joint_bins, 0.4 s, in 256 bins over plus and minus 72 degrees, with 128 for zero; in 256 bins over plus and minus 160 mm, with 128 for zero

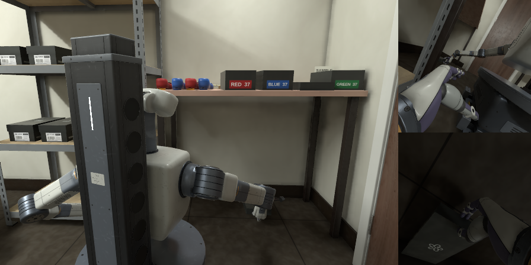R joints 60 29 -81 35 -86 41 -23, 748 -321 65, 83 34 -45, -44 -10 -89, 29, tips 15 25 124, 24 68 125, 6 71 125, -10 43 56, -22 41 51. L joints -44 48 12 100 143 -85 -53, 195 277 195, -45 -86 -24, -79 51 -34, 96, tips 15 12 123, 21 -106 124, 4 -106 125, -13 -107 122, -28 -104 102. Torso joints 31. Base. Camera -588 -461 854, 90 37 -21, 38 -92 0

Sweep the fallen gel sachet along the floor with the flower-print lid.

130 133 117 156 109 122 164 36 128 128 128 128 128 128 128 128 128 128 128 128 128 128 128 128 128 128 128 128 128 128 255 128 128 128 128 128 128 128 128 128 128 128 128 128 128 128 128 128 128 128
